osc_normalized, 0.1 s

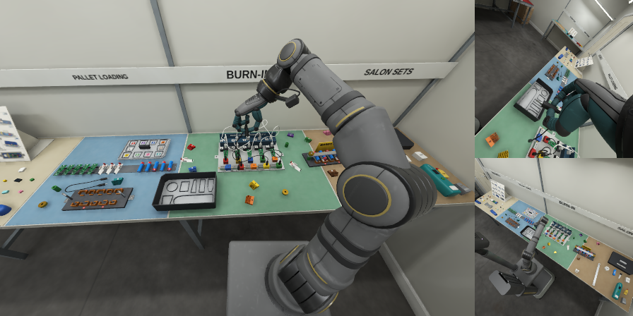R 398 134 393, -9 0 -100, 0 100 0, 2, tips 15 28 91, 15 47 92, 5 38 52. Base. Head 0 48. Camera 18 161 699, 67 0 -74, 0 -100 0

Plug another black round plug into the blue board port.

[0.000, 0.000, 0.000, 0.000, 0.000, 0.000, 1.00, 0.000, 0.000, 0.000, 0.000, 0.000, 0.000, 0.000, 0.000, 0.000, -0.038, 0.063, 0.028, 0.000, 0.000]
